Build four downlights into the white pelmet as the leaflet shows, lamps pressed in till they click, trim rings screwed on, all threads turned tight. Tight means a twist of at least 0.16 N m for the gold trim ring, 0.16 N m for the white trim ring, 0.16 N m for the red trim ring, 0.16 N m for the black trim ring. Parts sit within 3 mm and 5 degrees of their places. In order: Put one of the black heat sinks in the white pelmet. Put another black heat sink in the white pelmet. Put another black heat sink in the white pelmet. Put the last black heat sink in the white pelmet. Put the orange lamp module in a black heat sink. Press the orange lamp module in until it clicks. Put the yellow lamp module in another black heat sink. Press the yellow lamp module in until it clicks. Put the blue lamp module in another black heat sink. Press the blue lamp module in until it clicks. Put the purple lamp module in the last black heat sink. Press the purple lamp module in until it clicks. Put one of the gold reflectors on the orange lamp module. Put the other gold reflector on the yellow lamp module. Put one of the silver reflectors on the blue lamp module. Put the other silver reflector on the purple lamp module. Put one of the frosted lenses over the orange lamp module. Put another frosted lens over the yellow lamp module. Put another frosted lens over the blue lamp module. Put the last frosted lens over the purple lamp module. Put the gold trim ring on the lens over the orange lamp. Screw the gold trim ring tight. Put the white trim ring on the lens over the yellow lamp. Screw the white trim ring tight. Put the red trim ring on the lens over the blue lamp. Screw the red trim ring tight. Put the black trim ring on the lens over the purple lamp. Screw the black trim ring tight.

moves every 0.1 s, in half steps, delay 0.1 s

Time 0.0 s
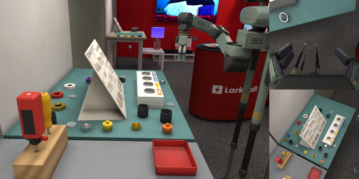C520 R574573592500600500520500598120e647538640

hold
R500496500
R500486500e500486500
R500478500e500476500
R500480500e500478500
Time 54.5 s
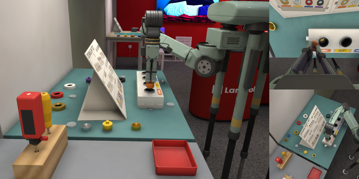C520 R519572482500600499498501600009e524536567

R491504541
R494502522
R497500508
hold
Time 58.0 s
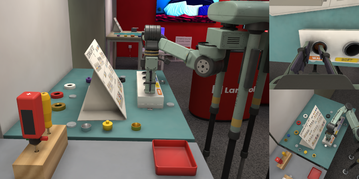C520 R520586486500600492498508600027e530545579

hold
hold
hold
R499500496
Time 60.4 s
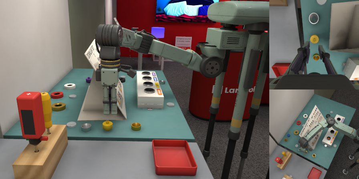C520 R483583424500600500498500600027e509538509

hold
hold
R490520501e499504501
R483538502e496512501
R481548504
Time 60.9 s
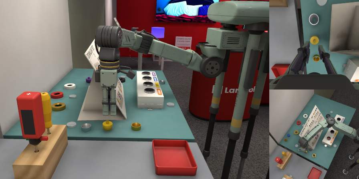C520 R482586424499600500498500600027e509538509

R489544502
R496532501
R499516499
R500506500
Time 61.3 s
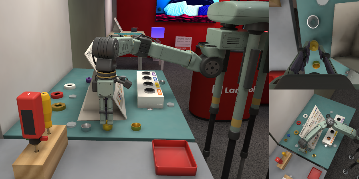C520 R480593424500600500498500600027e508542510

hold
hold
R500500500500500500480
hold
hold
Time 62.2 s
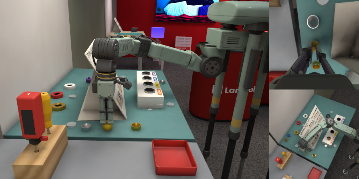C520 R480594424499600500498500600010e508543510

R500500500500500500496
hold
hold
hold
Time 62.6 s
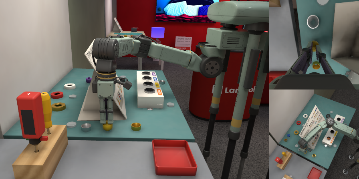C520 R480594424499600500498500600010e508543510

hold
R503484500
R510466502
R529454508
R552452517e508466526
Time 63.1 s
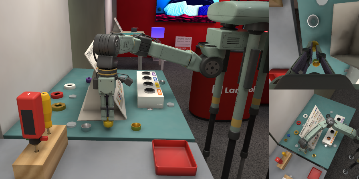C520 R481589425499600500498500600010e508541510

R570452531e510462546
R578450545500500497500e511464556
R574454565e512470571
R561458580e514476580
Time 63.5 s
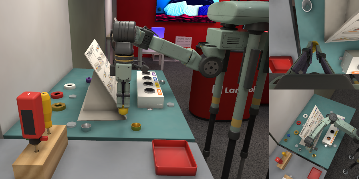C520 R496579432499600499498501600010e510534519

R548464592e517482588
R540466599e522486594
R534470605e528490597
R531476604e530498595
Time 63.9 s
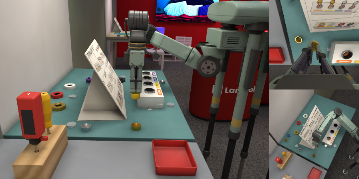C520 R505572451499600499498501600010e514530537

R529482607e535504596
R526488610e539512598
R523494610e544518598
R521500611e549526597
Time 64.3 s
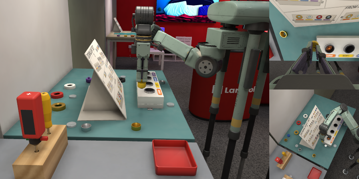C520 R511568473499600499498501600010e521530558

R519506611e556526593
R516510608e576508593
R514514610e589502590
R514514607e599496583
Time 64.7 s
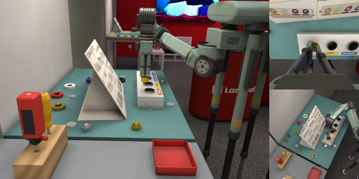C520 R515570496500600499498501600010e533535578

R512512590e584502564
R509508568e561510545
R507506543e539508527
R503504524e528492512
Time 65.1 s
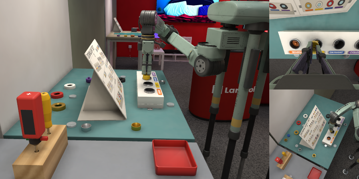C520 R517572513500600499498501600010e550536592

Re520480504
R500500503e517480501
Re510488499
hold
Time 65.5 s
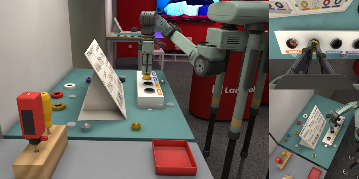C520 R517573515500600500498500600010e555533594

hold
R507510499
R514520501
R513524502
R507522502
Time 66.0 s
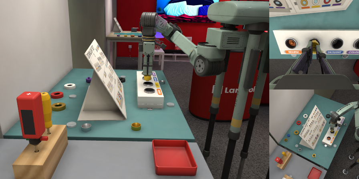C520 R519575515500600500498500600010e556534595

R503524500
R501524499
R500528500
R500528500
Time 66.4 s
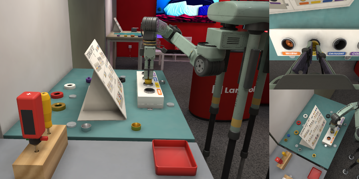C520 R520580515500600500498500600010e556536596

R500522500
R500516500
hold
hold
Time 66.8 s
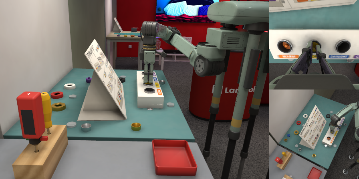C520 R520584515500600500498500600010e556539596

hold
R500500500500500500510
R500500500500500500508
hold
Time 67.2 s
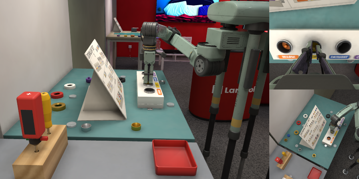C520 R520585515500600500498500600012e556539597

hold
R499496496497500500505
R500492489493500501500
R502494482489500500506e501504501
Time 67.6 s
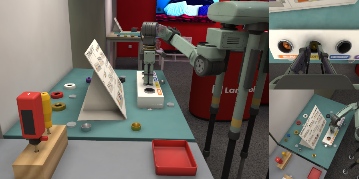C520 R519584515500600498498502600024e556539597

R502502479489500500500
R501510483492500500500
R500516492
R499518499497500500500
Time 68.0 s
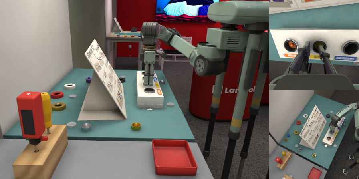C520 R520585511500600492498508600027e556540597

R500516500
R500514500
R500518500
R500520500
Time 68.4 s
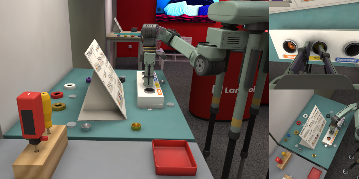C520 R520587511500600491498509600027e556542598

hold
hold
hold
R502500496
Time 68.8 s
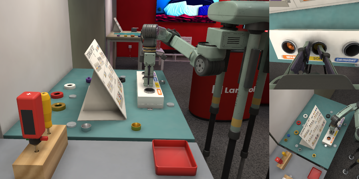C520 R520587511500600492498508600026e555542597

R499480496
R486454497497500503500
R469432499497500506500
R450424500498500510500e491466484
